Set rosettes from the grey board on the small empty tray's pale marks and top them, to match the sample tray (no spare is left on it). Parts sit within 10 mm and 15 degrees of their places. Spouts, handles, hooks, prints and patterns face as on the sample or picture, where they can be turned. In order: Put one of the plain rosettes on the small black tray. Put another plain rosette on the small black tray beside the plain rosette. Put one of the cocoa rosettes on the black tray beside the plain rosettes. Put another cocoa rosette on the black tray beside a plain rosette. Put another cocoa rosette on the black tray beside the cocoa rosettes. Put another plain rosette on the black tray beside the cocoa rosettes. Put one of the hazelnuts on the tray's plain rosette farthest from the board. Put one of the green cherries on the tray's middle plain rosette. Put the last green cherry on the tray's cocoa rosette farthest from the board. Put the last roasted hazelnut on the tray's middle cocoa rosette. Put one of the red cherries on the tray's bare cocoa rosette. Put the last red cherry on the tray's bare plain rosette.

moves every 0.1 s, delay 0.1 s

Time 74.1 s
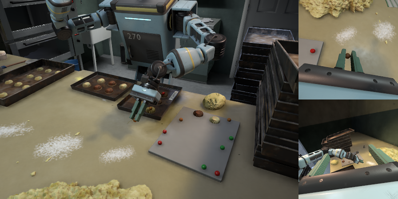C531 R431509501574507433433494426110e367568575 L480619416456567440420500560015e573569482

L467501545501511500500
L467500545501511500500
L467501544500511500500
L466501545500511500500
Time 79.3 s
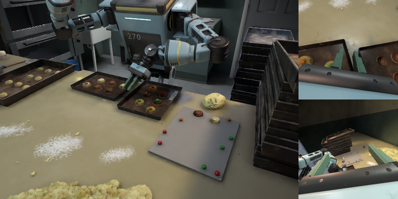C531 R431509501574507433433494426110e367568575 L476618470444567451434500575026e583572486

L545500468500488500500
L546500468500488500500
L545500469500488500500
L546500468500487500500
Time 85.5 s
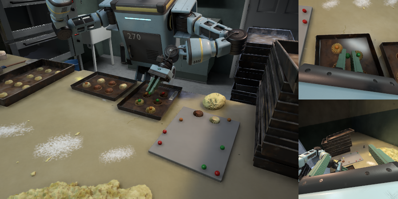C531 R431509501574507433433494426110e367568575 L494619470446567449431501573014e598570495

L458500536501513500500e466509480
L458500536500513500500e464510482
L458500537500513500500
L459501537500513500500
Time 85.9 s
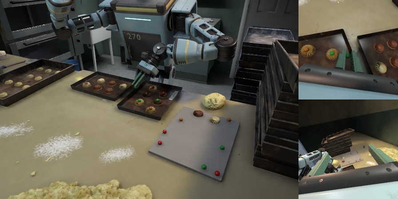C531 R431508501574507433433494426110e367568575 L476619487437567461447500585014e582575486

L459501536500513500500
L459500536500513500500
L459500536500513500500
L459500536500513500500
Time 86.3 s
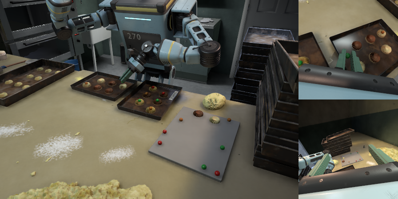C531 R431509501574507433433494426110e367568575 L458619503431567474465501594014e562579482

L459500537500513500500
L459502537500513500500
L461505535500513500500
L463507533500512500500
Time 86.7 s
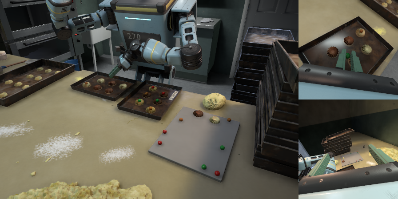C531 R431509501574507433433494426110e367568575 L440620519427567488484501599014e541581483

L468510529500510500500
L473513524501508500500
L480516518501507500500
L489516510
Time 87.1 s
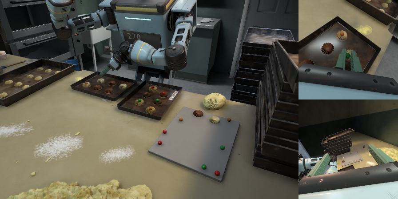C531 R431509501574507433433494426110e367568575 L426625531426567499498500600014e528584486

L496515504500502501500
L499511501
L500506500
hold
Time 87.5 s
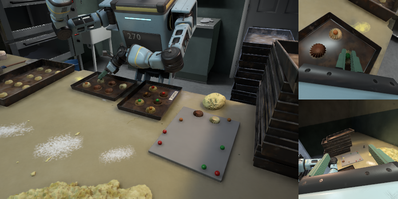C531 R431509501574507433433494426110e367568575 L424630533426567501502500600014e528587488

hold
L500500499500500500507
hold
hold
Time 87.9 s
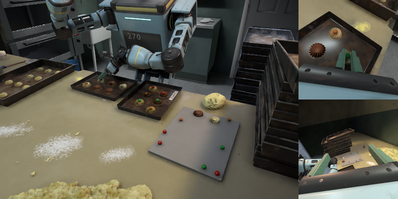C531 R431509501574507433433494426110e367568575 L424631533426567501502500600021e528587488

L500497500
L501491500
L505484496500498500500
L510479489500496500500
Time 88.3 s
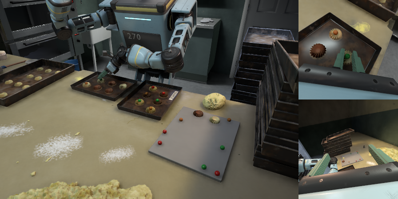C531 R431509501574507433433494426110e367568575 L425628533426567501501500600021e528585486

L520479478500494500500
L531482468500491500505
L537487462500489500500
L538493460500488500500
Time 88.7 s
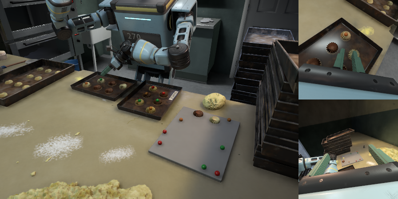C531 R431509501574507433433494426110e367568575 L435619522426567492490500599026e542579482

L538497459500488500500
L539499459500488500500
L540500458500488500500
L539501459500488500500
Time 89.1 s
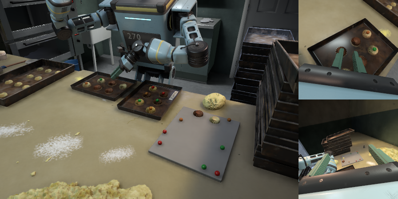C531 R431509501574507433433494426110e367568575 L452618504429567479472500596026e564576481

L539500459500488500500
L539500460500488499500
L540500459500488499500
L540500459500488500500
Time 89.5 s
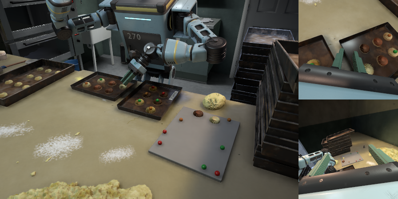C531 R431509501574507433433494426110e367568575 L470618485434567466455500589026e583572486

L539500459500488500500
L540500458500488500500
L540500459500488500500
L540500459500488500500
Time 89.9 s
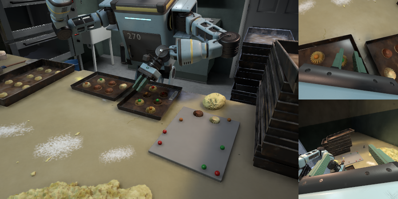C531 R431509501574507433433494426110e367568575 L487618467441567455439500580026e597568493

L539500460499488500500
L539500460499488500500
L539500459500488500500
L540500459500488500500
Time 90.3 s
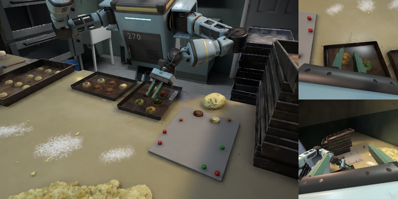C531 R431509501574507433433494426110e367568575 L504618449450567445426500567026e605565499

L540500460500488500500
L540500460500487500500
L539500460500487500500
L540500460500488499500
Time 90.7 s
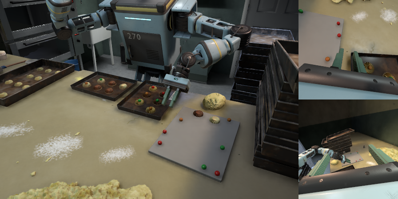C531 R431509501574507433433494426110e367568575 L522618431461567437415500552026e609563502

L540500459500488499500
L540499459500488500500
L539500460500488500500e496498496
L539500461499488500500e494498494
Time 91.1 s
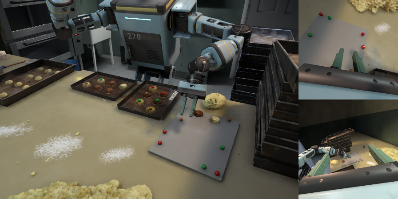C531 R431509501574507433433494426110e367568575 L539618412474567431407500536026e608563501

L539501461499488500500e492500492
L540504460500488500500
L535506465500490500500
L528508472500491500500
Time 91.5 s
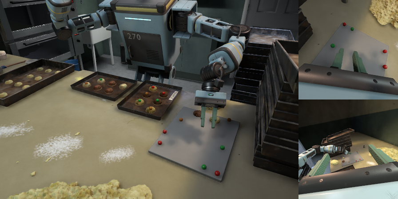C531 R431509501574507433433494426110e367568575 L556620395486567427402500518026e604563497

L520508480500493499500
L512506487499496499500
L506504494
L503502499500499500500
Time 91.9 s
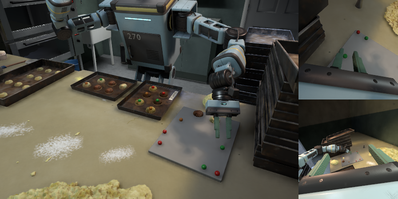C531 R431509501574507433433494426110e367568575 L564623387493567426401500510026e600565495

hold
hold
L499506497
L499513496500501500500
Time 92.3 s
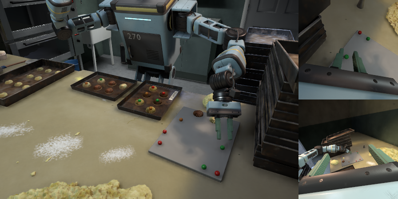C531 R431509501574507433433494426110e367568575 L564623387493567426400500510026e599566494

L499517497
L500516498500500500497
L499511499500500500496
L499506500
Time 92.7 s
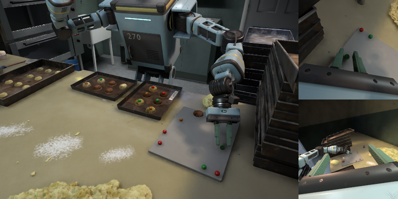C531 R431509501574507433433494426110e367568575 L564630385493567426401500510022e597568493

L500504500500500500497
hold
L501500500500500500497
hold
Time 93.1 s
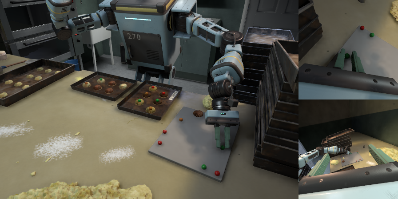C531 R431509501574507433433494426110e367568575 L564631385492567426401500510016e597569493

L500499500500500500497
hold
L500500500
hold
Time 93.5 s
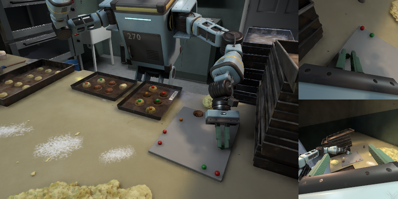C531 R431509501574507433433494426110e367568575 L564631385492567426401500510014e597569493

hold
L500495500
L499489501
L493482506499502500500
L484479513500504500500
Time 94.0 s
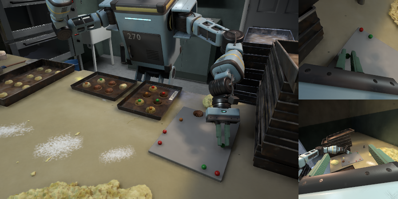C531 R431509501574507433433494426110e367568575 L563627386492567426401500512014e598567494

L473479523500507500500
L463484532500510500500
L458490536500511500500
L456495537500511500500
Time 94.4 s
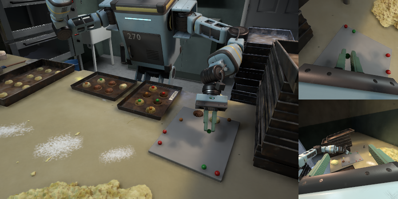C531 R431509501574507433433494426110e367568575 L548619399482567428403501525014e604564498

L456499538500512500500e505496504
L456501538501512501500
L456500538501512501500
L456501538500512500500
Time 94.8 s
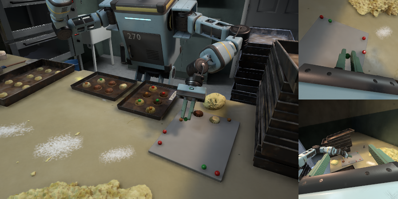C531 R431509501574507433433494426110e367568575 L529619416469567432409500541014e606563499

L456500537500512500500
L456501537500512500500
L457501537500511500500
L456500538500511500500
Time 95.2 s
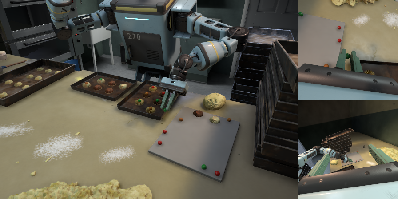C531 R431509501574507433433494426110e367568575 L510619433458567438418500557014e602566497

L456500538500512500500e485503489
L456501538501512500500
L456500538501512500500
L457501538500512500500
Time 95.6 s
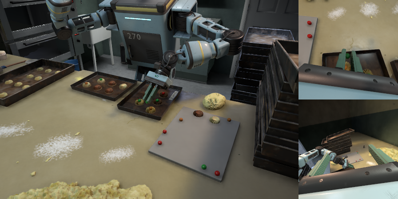C531 R431509501574507433433494426110e367568575 L491619450448567447429500570014e594568491

L456500538500512501500
L456500538500511500500
L456500539500511500500
L456500539500512500500
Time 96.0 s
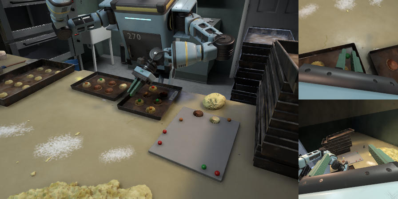C531 R431509501574507433433494426110e367568575 L472619468439567457442500582014e581572486

L457500538500512500500e463505488
L457500538500512500500e460504489
L457500538500512500500
L457501538500511500500
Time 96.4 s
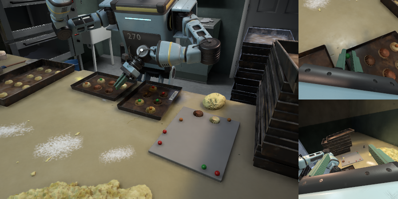C531 R431509501574507433433494426110e367568575 L453619485433567469458500591014e564575481

L456501538500511500500
L457503538500511500500
L461506535500511500500
L465510532500510500500
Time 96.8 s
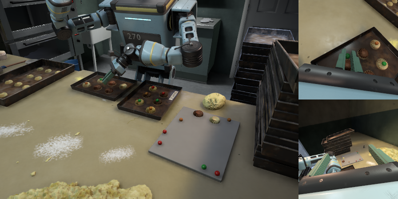C531 R431509501574507433433494426110e367568575 L434621501428567480474501597014e544578481

L471513527501508501500
L477515521500506501500
L486516512500504500500
L494516506
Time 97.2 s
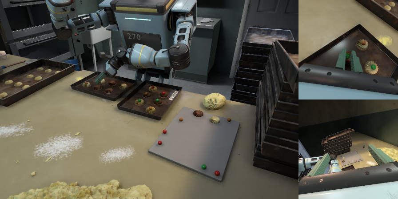C531 R431509501574507433433494426110e367568575 L424627511427567487483500599014e534582484

L499513502
L500507501
L500503500
hold
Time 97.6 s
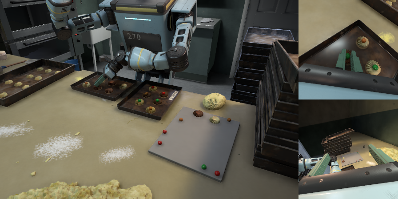C531 R431509501574507433433494426110e367568575 L424631511427567488484500599014e533584485

hold
hold
L500500499500500500507
hold
hold
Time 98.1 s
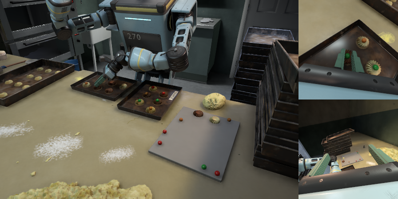C531 R431509501574507433433494426110e367568575 L424631511427567488484500599021e533584485

hold
L500497500
L500492500
L504486498
L510480493500498500500
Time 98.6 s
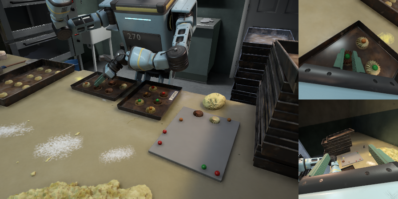C531 R431509501574507433433494426110e367568575 L424629511427567488484500599021e534582484

L520478485500494500500
L533481476500491500500
L541485469501489500505
L543491467501488499500
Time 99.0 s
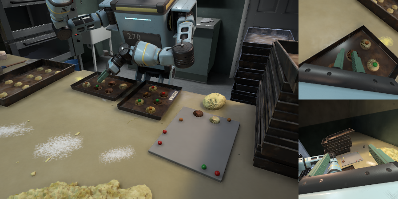C531 R431509501574507433433494426110e367568575 L435620503428567481474500597021e547577481

L543496467500488499500
L543499467500488500500
L544500467501488500500
L545500467501488499500
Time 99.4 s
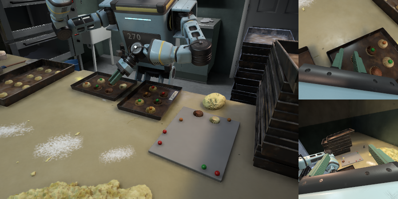C531 R431509501574507433433494426110e367568575 L454618488433567468456499590026e566574481

L545501467500487499500
L544501467500487499500
L544500467500488499500
L545500466500488499500
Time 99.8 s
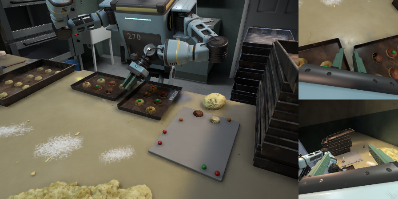C531 R431509501574507433433494426110e367568575 L473618473441568457440499580026e584571486

L545500466501488500500
L544500467501488500500
L545500467500487499500
L545500468500488499500
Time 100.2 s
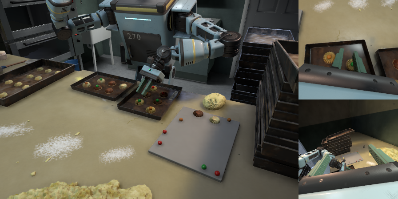C531 R431509501574507433433494426110e367568575 L493618458451569447426499568026e598568493

L545500467500488499500
L545500467500488499500
L545502467501487500500
L545504467501487500500
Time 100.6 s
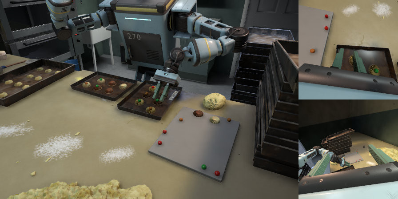C531 R431509501574507433433494426110e367568575 L513618443462570439415500553026e607564500

L540506470500489499500
L533508475500491499500
L524508482500493500500
L516506489500496500500
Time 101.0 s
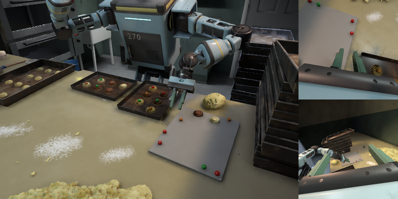C531 R431509501574507433433494426110e367568575 L529621431472571435408500539026e610564503

L510504494500498499500
hold
hold
hold
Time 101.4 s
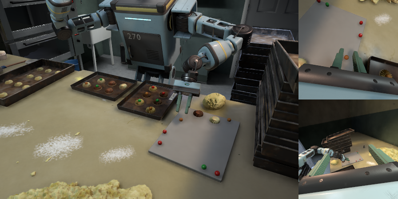C531 R431509501574507433433494426110e367568575 L533623429475571434407500536026e610564504

L499507499500499500500
L498514499e496502496
L498517499e496502496
L499515499499500501497
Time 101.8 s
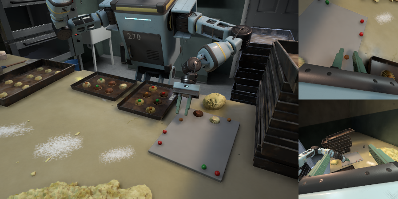C531 R431509501574507433433494426110e367568575 L532627428475571434406500535026e609565502

L500513500
L500507500500500500500
L500503500500500500497
hold
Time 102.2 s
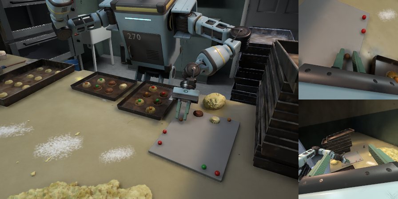C531 R431509501574507433433494426110e367568575 L532631428475570433406500535020e608566502

L500500500500500500497
hold
L500500500500500500497
hold
